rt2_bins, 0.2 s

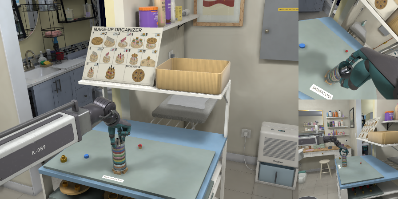R 667 -57 159, -2 0 -100, 100 7 -1, 50, tips 14 14 122, 24 80 123, 6 78 123, -8 29 70, -16 30 60. Base. Camera -277 -718 775, 83 44 -35, 46 -89 -4

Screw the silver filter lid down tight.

0 128 127 128 128 128 44 158 127 124 129 128 130 129 128 130 129 128 127 126 128 128 127 128 128 128
